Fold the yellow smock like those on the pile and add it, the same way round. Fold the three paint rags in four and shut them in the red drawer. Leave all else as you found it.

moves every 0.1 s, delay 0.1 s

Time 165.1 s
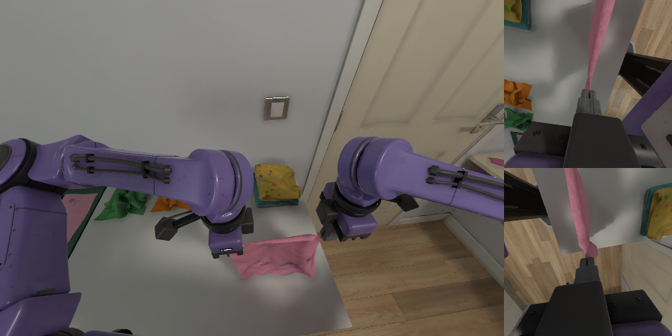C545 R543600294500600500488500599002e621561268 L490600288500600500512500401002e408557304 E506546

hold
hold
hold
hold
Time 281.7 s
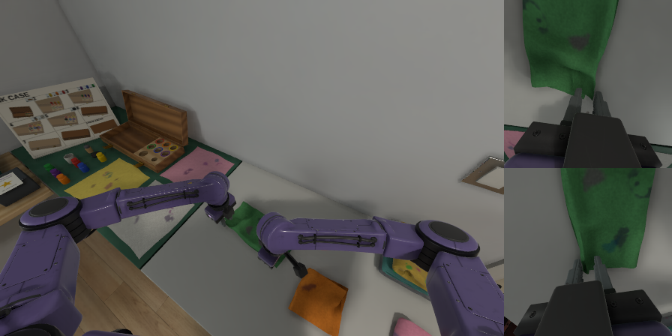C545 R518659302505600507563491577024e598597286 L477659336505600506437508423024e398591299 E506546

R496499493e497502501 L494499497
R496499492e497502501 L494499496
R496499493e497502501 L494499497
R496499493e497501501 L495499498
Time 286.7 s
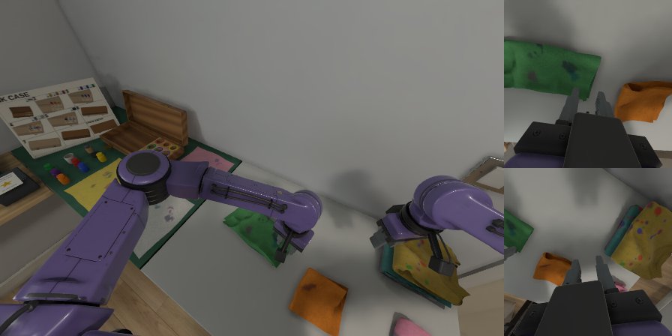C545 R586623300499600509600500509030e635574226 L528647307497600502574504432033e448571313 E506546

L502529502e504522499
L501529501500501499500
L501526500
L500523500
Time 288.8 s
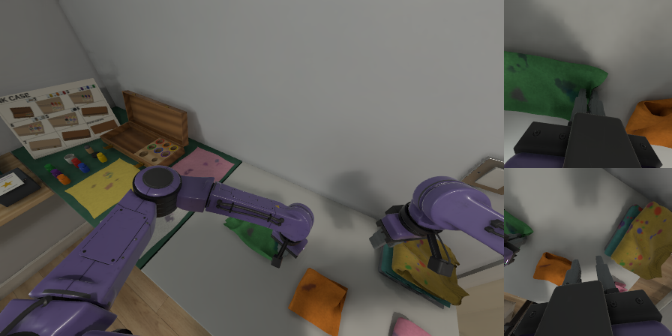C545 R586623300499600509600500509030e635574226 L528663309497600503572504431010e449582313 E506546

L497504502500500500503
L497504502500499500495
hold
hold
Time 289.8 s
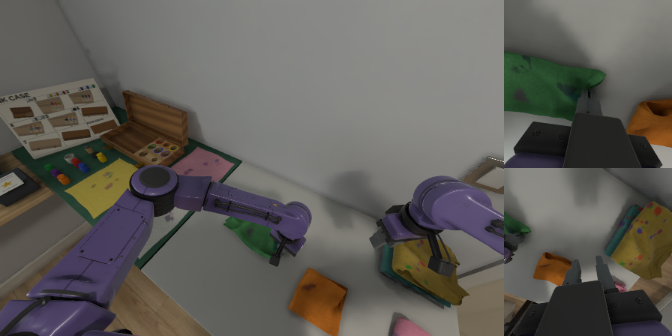C545 R586623300499600509600500509030e634574226 L526662310499600502573502431003e448581313 E506546

L493479506497500497500e484492501
Re500501500 L492479506497500497500
L491477508496500496500
L488479510496500496500
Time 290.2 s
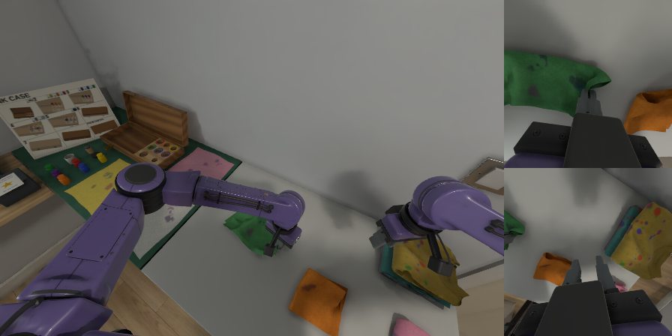C545 R586623300499600509600500509030e635574226 L524655312503600498573497431003e442580313 E506546

L486477513496500496500
L484479514496501496500
L483480515495500496500
L481482516495500495500
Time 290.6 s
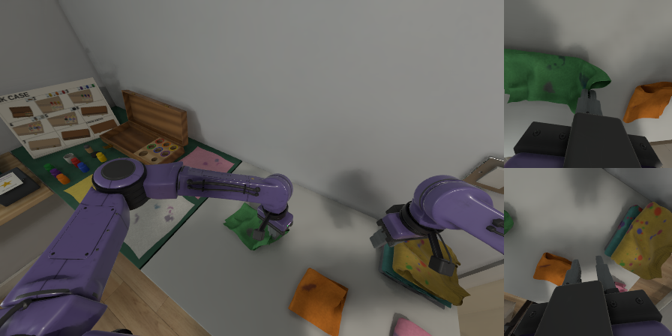C545 R586623300499600509600500509030e635574226 L519646317508599493572489431003e433577313 E506546

L480484518495500495500
L479488519495500495500e476503495
L478491520495500495500e476506494
L478495520495500495500e479509494
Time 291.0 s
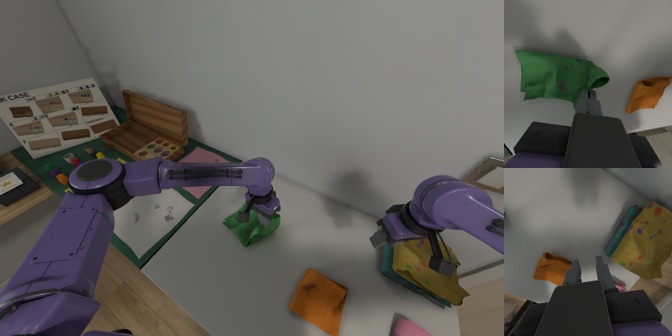C545 R586623300499600509600500509030e635574226 L511641324514598487571480432003e424576312 E506546

L477499520495500495500
L478503519495500495500
L479506519495500495500
L480510518495500495500
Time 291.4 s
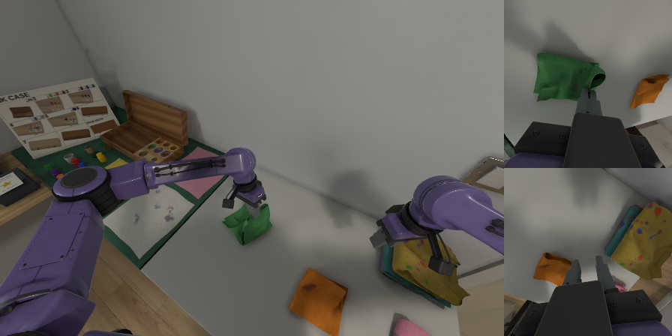C545 R586623300499600509600500509030e635574226 L503641331521596480569471434003e416579309 E506546

L481513517496500496500
L483515515496500496500
L485517513496500496500e493515495
L487518511496500495500
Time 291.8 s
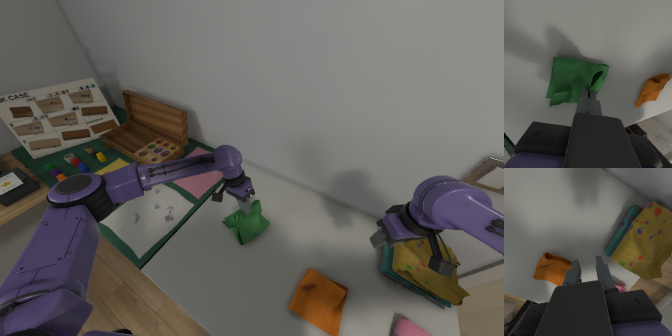C545 R586623300499600509600500509030e635574226 L497645337525594475568465435003e412582308 E506546

L489519510497500496500
L490519509497500496500
L492519507497500496500
L494519505497500496500
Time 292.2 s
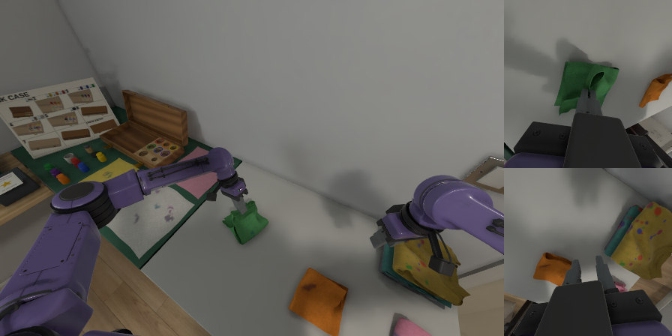C545 R586623300499600509600500509030e635574226 L493652341531590470565457437003e411587306 E506546

L495516504497499497500
L497511503
hold
hold
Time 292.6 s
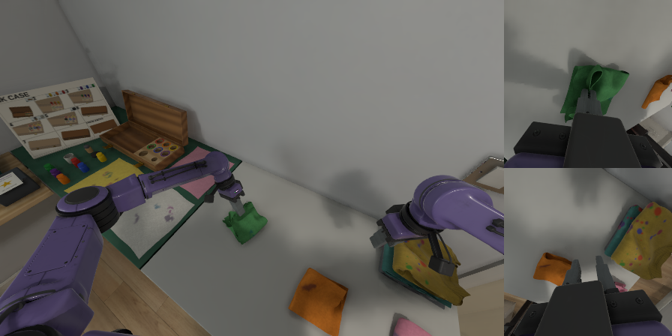C545 R586623300499600509600500509030e635574226 L491657343534588468564453439003e411590306 E506546

hold
L499500501500501500512
L497500502500501500521
L494499505
L491499508e499502499
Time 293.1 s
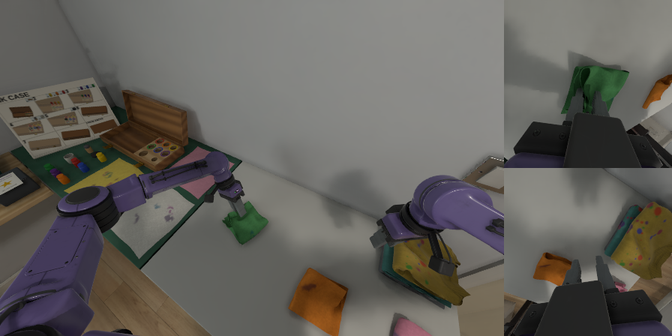C545 R586623300499600509600500509030e635574226 L491657343534588468564453439024e411591306 E506546

L489499510e499503499
L488499511
L489499511
L490497509
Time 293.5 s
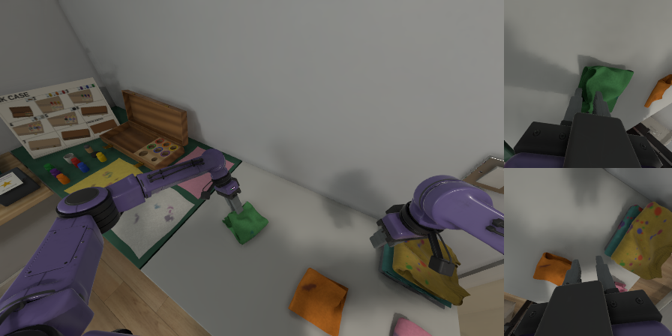C545 R586623300499600509600500509030e635574226 L487657346534588467564453439024e411591306 E506546

L489487508
L488474507500499500500
L485464506501498501500
L484460505502497503500e486481496
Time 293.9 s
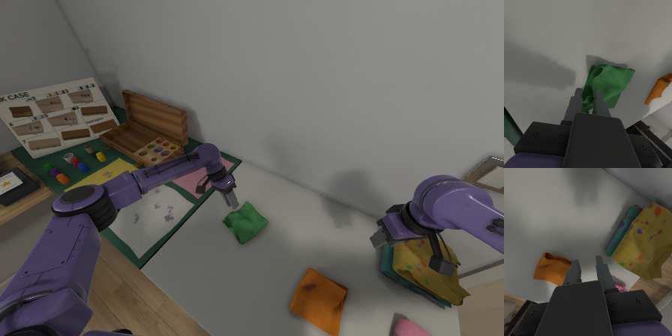C545 R586622300499600508600500509030e634574226 L483653350534588468564453439024e409588306 E506546

L481461503506494507500e481478493
L480464500508491511500e480478491
L480470496509490512500e480477490
L482476494508491511500
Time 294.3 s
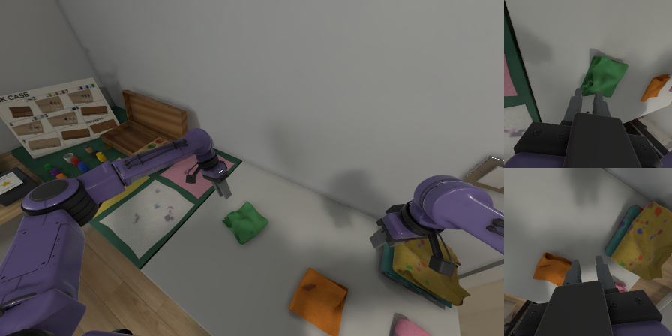C545 R586623300499600508600500509030e635574226 L476639351529593476571462441024e403581303 E506546

L488486495505494507500
hold
hold
hold
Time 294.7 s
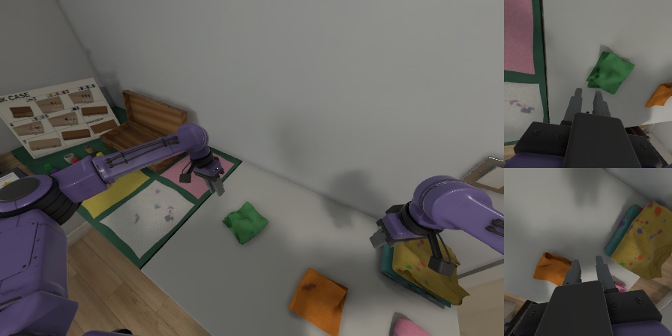C545 R586623300499600509600500509030e635574226 L471632349521597486580474445024e398576301 E506546

hold
B499500499
B494500495
B484500487
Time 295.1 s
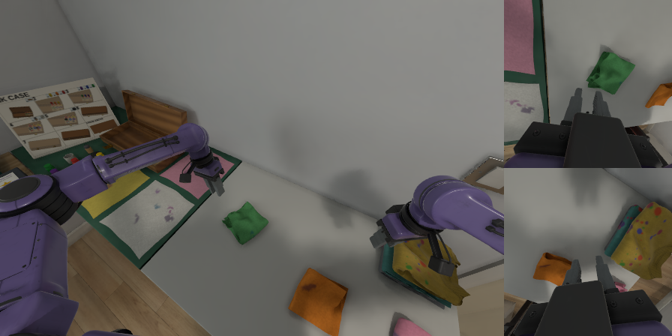C545 R586623300499600508600500509030e635574226 L471633349521597485580474445024e398575301 E506546

B472501478
B461501469
R501498495 L501497496 B452502462
B444502456
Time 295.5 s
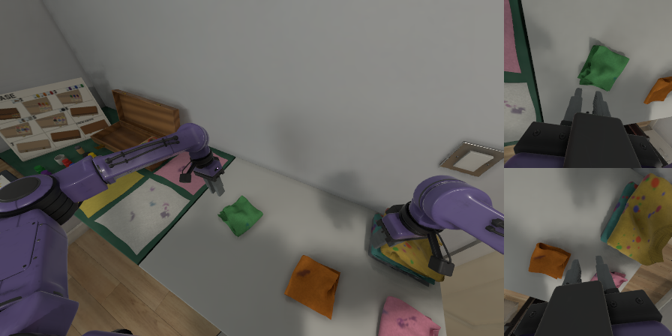C546 R586623299499600508600500509030e635574225 L471633349521597485580474445024e398575300 E506546

B437503451
L500500499 B433503449
B432503446
B432503447
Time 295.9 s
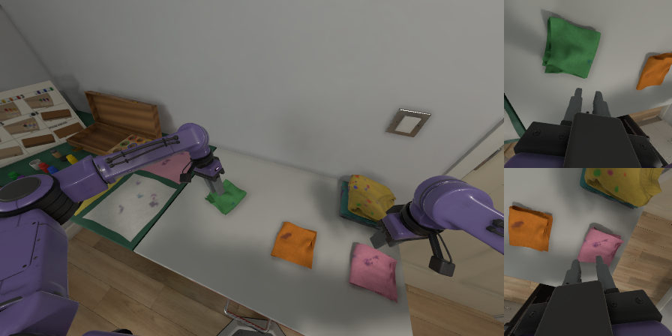C546 R586623299499600508600500509030e634574226 L472633349521597485580474445024e398575300 E506546

B434503448
B439503453
B446502458
B454502465
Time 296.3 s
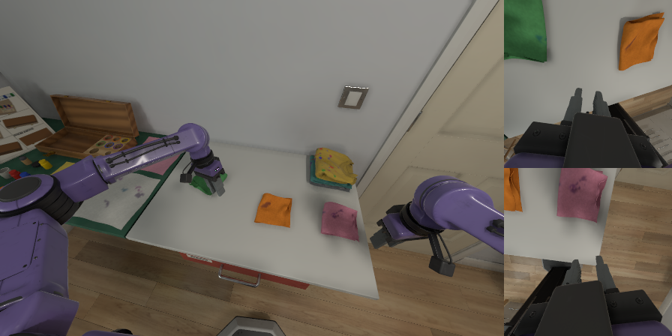C545 R586623300499600509600500509030e634574221 L472633350521597485580474445024e399576300 E506546

L499501502 B464501472
B475501481
L499501502 B487501491
R499501503
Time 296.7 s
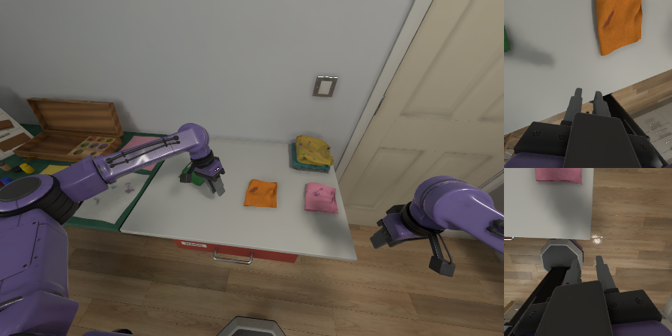C545 R586623300499600509600500509030e634574227 L472632350521597486580474445024e398576302 E506546

hold
L499501502
R500500500
hold
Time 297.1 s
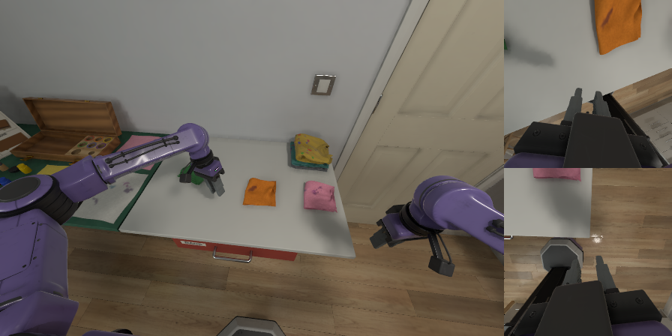C546 R586623299499600508600500509030e635574225 L472633349521597485580474445024e398575300 E506546

hold
hold
B500500500
E502509
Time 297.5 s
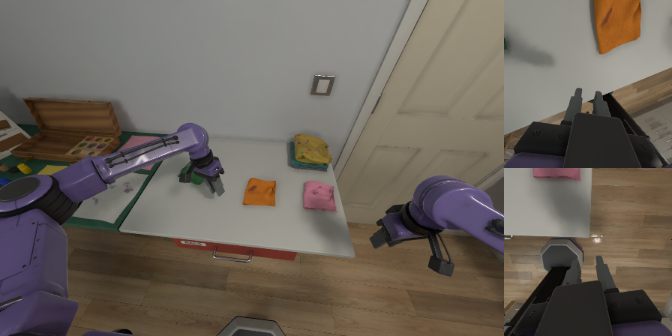C545 R586623300499600509600500509030e635574226 L471632349521597485580474445024e398575301 E506546

E507528
E511546
E512548
hold
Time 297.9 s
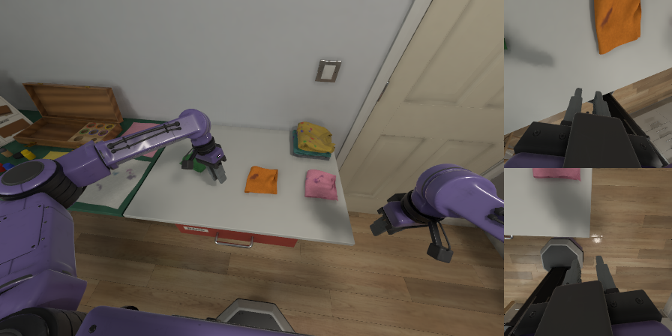C550 R588621299499600509600500507030e634572225 L474631351521597485578474444024e399574304 E507551

hold
hold
hold
hold
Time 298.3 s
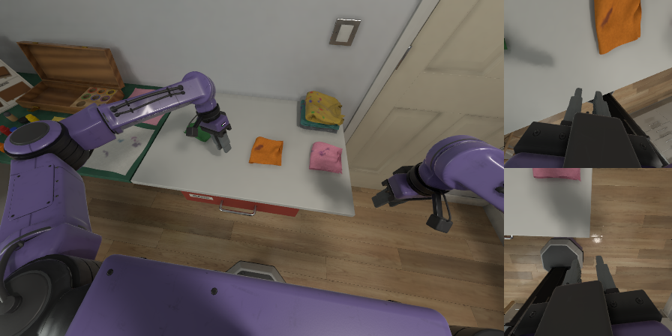C557 R590619298500600509600500504030e634570223 L477629354521597484577474441024e402572309 E509557

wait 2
R498500506500501500500 L501500492502504501500
R495501512499501500500 L503501484503508503500
R493501517499502500500 L505502478505511504500
R492502518499502500500 L505503476505512504503
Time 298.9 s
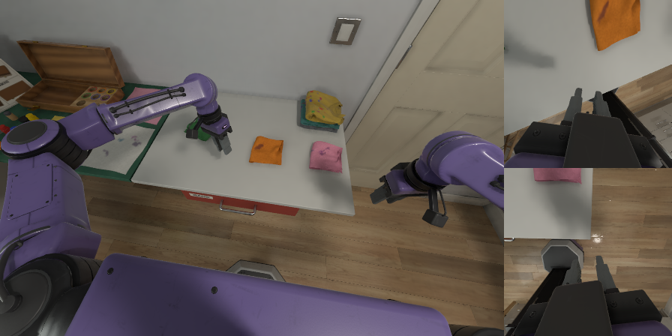C557 R589619301500600508600500503030e634570225 L478629350518597486574477436024e401571308 E509557

R492502520499503500500 L505504474505513504500
R492503521499503500500 L504505472506514505500e497501499
R491504523499503500500 L505506470506515506500e499502499
R490504524499503500500 L505507470507516506500
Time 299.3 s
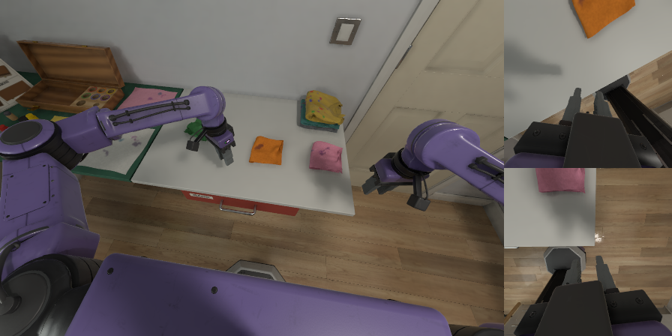C557 R586620308500600506600500500030e634571235 L480630340510599491563487423027e400570307 E509557

R490505525498503500500 L505508469506517506500
R490505525498503500500 L504509469507517506503
R489506526499503500500 L504511468508518505500
R489506527499503500500 L504514467509519503500
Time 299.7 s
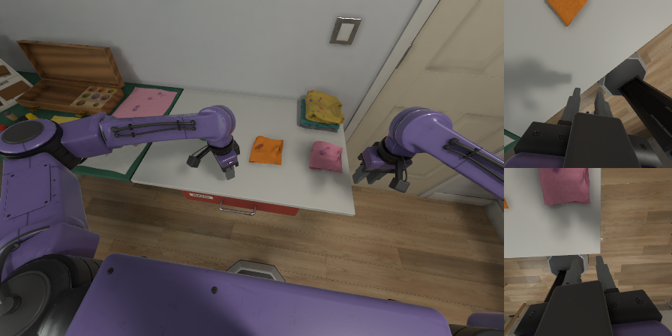C557 R582622318500600503600500496030e632572247 L481633329501600499545499411030e400570307 E509557

R488506527499504500500 L504517466509519502500e500511499
R488507527499504500500 L504520465509520502500e502514500
R488507528499504500500e486506528 L504523466509520502500e504516501
R489508528499504500500 L504525469509520502503e504518501
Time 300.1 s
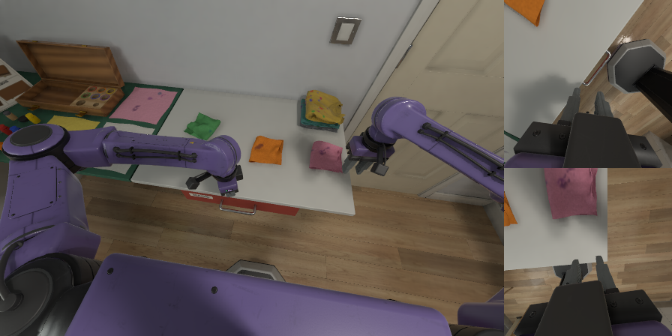C557 R578624328500600501600500491030e628572258 L483640317499599511522511403030e400573307 E509557

R489509528499504500500 L503528474510519502500
R489509527500504500500 L502530479511517502500
R488509527500504499500 L501532484514514501500
R489510526500504499503 L501534488517510499500e505527498
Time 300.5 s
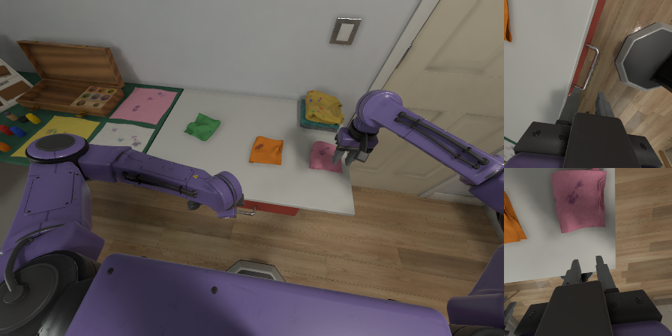C557 R574628338500600499599500486030e622574268 L484651307501597524498524403033e402580308 E509557

R489510526500503499500 L501535492519508498500e506531496
R490511525501503499500 L501536494520507498500e507533495
R490511524501503499500 L501535497519506498500
R491512522501504499500 L501534501518506498500
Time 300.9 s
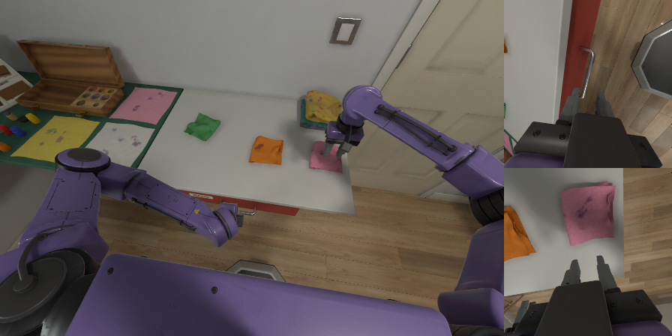C557 R570631348502600499598498481033e615575276 L484664304506589546489546412033e404591307 E509557

R491512521501504499500 L502532510516504498500
R492511520500503499503e482508514 L503531519514502498500
R492510519500503499500 L503529525511500498500
R493510518 L503527525507500498500
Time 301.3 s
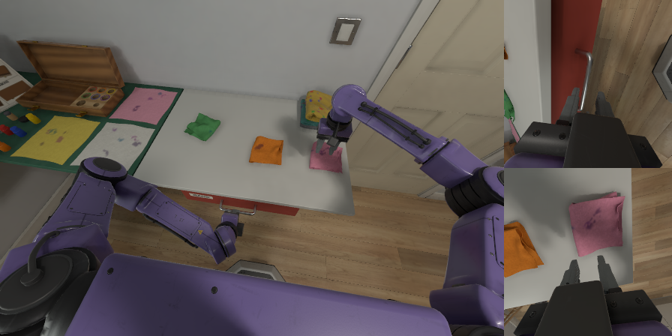C557 R567636356503600499597497477036e608577283 L485676308511578562487563423033e409599306 E509557

R493510516501502500500 L503524523504500499500
R494509514501502500500 L503520520e506503502
R496506509 L502513513
hold
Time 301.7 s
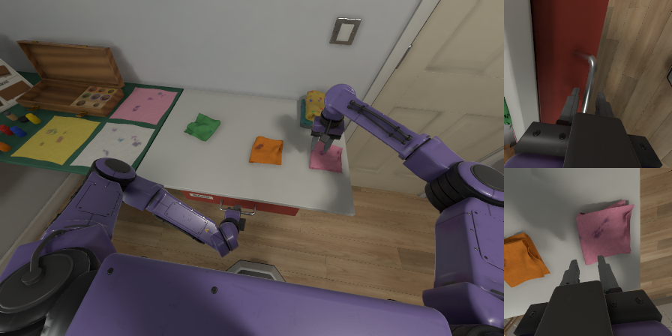C557 R565639361503600499597497474036e602579287 L487684317512574566487567427033e413601307 E509557

hold
hold
hold
L500499501500500500487
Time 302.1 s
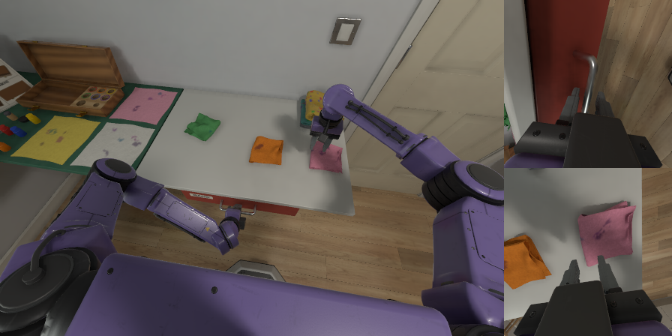C557 R564640362503600499597497474036e601580288 L487685317512574566487567427033e413601307 E509557

L500498502500500500475
hold
hold
hold
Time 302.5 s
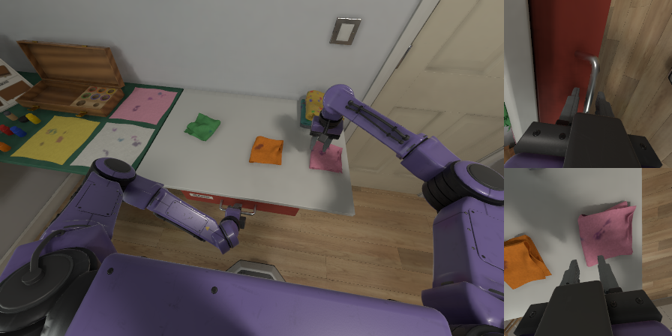C557 R564640362503600499597497474036e601580288 L487684318512574566487567427033e413601307 E509557

hold
hold
L500500499
L499500493
L498500486
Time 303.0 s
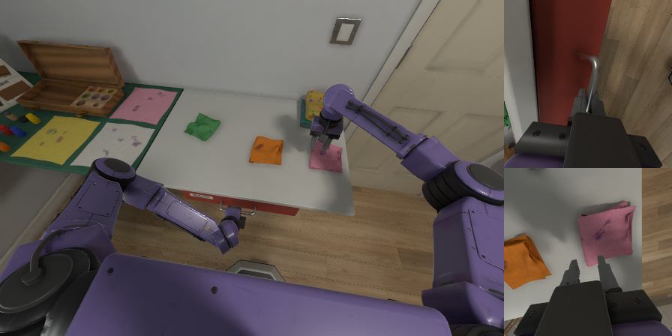C557 R564640362503600499597497474036e601580288 L487684318512574566488567427012e413601307 E509557

L497500479
L497500477
L498500483
L499500490
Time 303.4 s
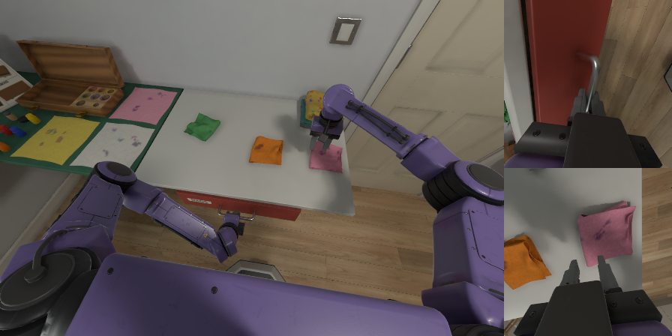C557 R564640362503600499597497474036e601580288 L486684311512574566488567427012e412603306 E509557

hold
hold
L498500488
L497500478
L495500469
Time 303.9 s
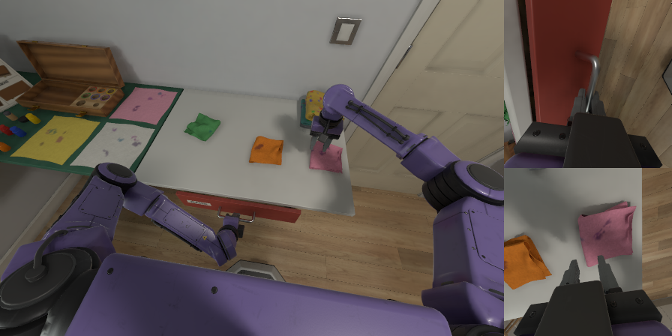C557 R564640362503600499597497474036e601580287 L485684310512574566488567427012e412604305 E509557

L495500467
L495500466e506510496
L495500465e511509499
L495500465e514508501
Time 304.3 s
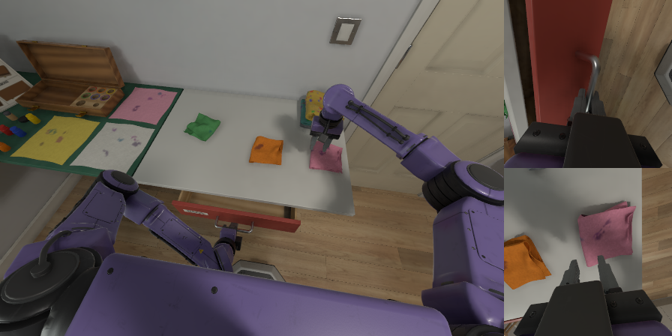C557 R564640362503600499597497474036e601580288 L483684299511574566488567427012e412608302 E509557

L495500465e513510499
L495500465e514511498
L495500466e514513496
L496500467e513513495
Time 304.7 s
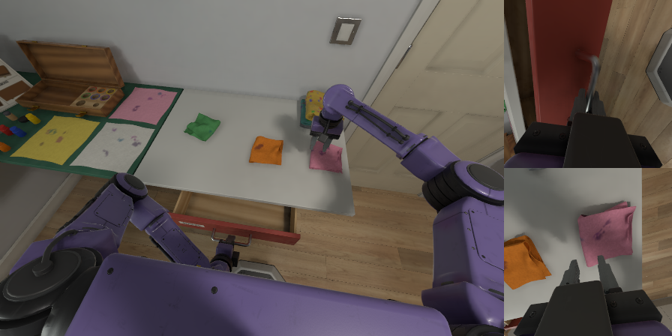C557 R564640362503600499597497474036e601580287 L481684287511574566488567427012e417612302 E509557

L496500469e508515491
L496500470
L497500472
L497500475
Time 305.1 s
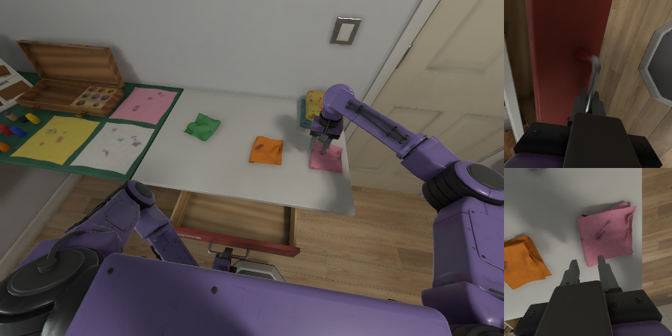C557 R564640362503600499597497474036e601580287 L479684276511574566488567427012e419617298 E509557

L498500478
L499500485
hold
hold
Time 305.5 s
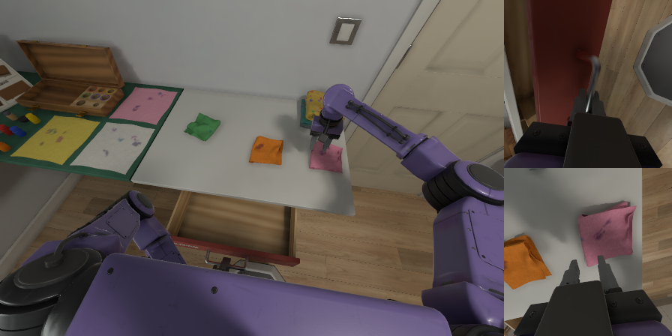C557 R564640362503600499597497474036e601580288 L478684269511574566488567427012e419622294 E509557

hold
L501500498500500500510
hold
L501500499
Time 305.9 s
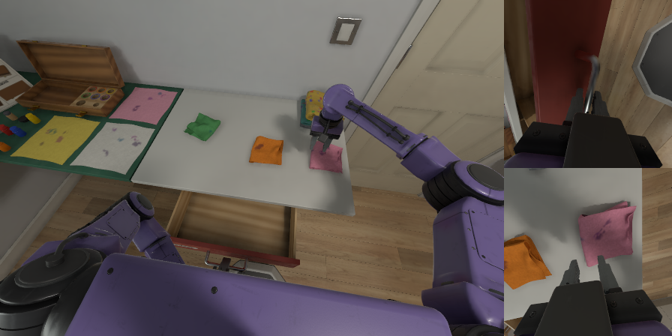C557 R564640362503600499597497474036e601580288 L478684268511574566488567427020e419622293 E509557

hold
L500500500499501500510
L499499499
L499496497
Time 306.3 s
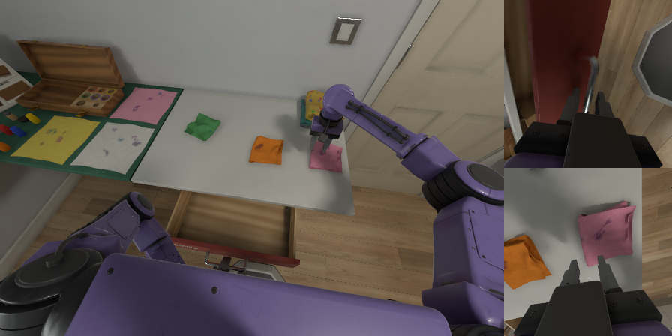C557 R564640362503600499597497474036e601580288 L478684268512574566487567427032e419622293 E509557

L499492493
L498488488499500500500
L498485486498500501500
L497485486497500501500
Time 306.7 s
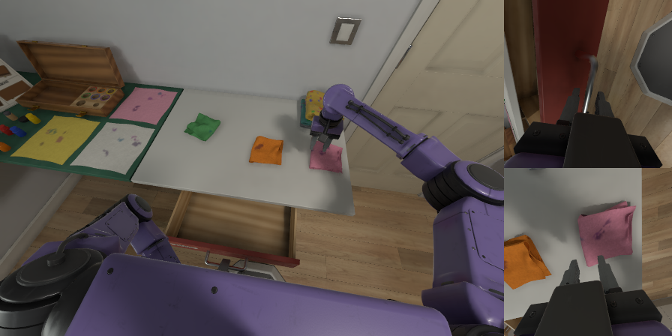C557 R564640362503600499597497474036e601580288 L478681265512575565487566426032e417623292 E509557

L499490491
hold
hold
L500500500
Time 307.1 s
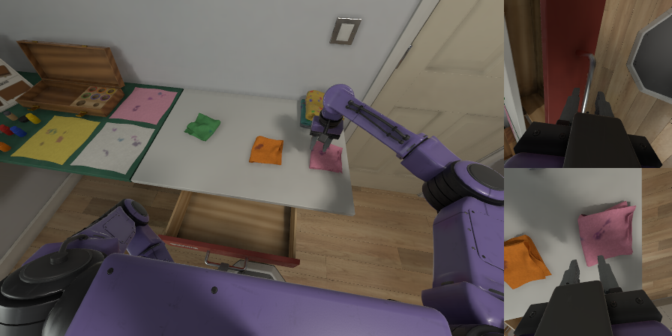C557 R564640362503600499597497474036e601580288 L477678262511577563487564424032e415624289 E509557

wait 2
L500498500
Re499498500 L500494500e499494499
Re498495500 L500489500e499489499
R500501500e498492500 L500485500e500483500
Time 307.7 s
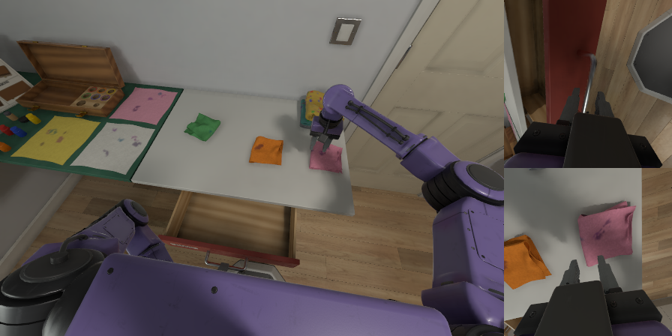C557 R564640362503600499597497474036e601581288 L477677262511577563487564424032e415625289 E509557

Re497490500 L500483500e501481500
Re497489500 L500480500e501479501
R500500500e497488500 L500478500e501478500
Re496488500 L500477500e500477500
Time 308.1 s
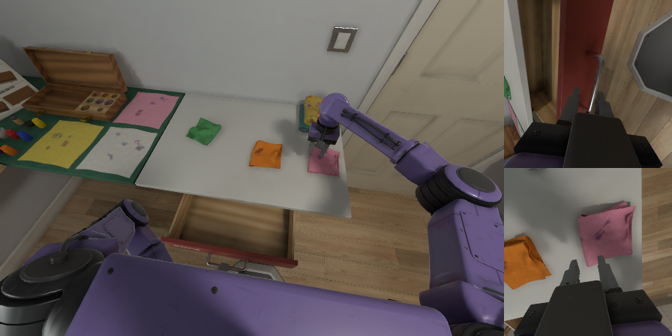C557 R564647362503600499596497474036e600583288 L477678262511577563487564424032e415624289 E509557

Re496487500 L500477500e500477500
Re496488500 L500479500e500479500
Re497489500 L500482500e500481500
R500499500e497492500 L500485500e500485500
